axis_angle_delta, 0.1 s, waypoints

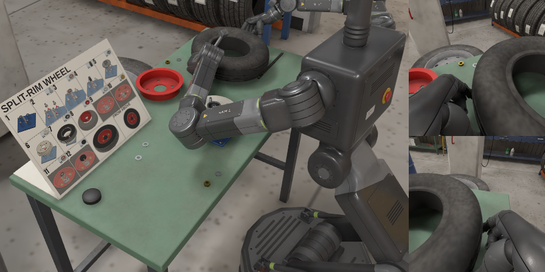R 569 -298 41, -2 54 -84, 100 3 0, 49, tips 4 4 125, 11 93 126, 6 43 70, -9 40 63, -21 40 56. L 559 -27 39, 3 -53 -85, -100 -7 1, 38, tips 4 -12 125, 12 -87 127, 6 -44 66, -10 -40 59, -21 -40 53. Base. Camera -351 1027 940, 49 -56 -66, -75 -66 0

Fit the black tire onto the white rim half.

right position: -0.2 1.1 1.2; rotation: 0.40 -0.41 0.82 1.1; gripper: 5.1; thumb: 1.1 -0.3 0.1; index: 0.4 0.0 0.1; middle: 0.0 0.0 -0.4; ring: 0.0 0.0 -0.4; little: 0.0 0.1 -0.3
left position: -0.3 -0.8 1.4; rotation: -0.37 -0.24 -0.90 1.5; gripper: 5.3; thumb: 1.1 1.2 0.0; index: 0.3 -0.7 -0.1; middle: 0.0 0.0 -0.1; ring: -0.1 -0.2 -0.2; little: 0.0 -0.1 -0.1
base: 0.0 0.0 0.0
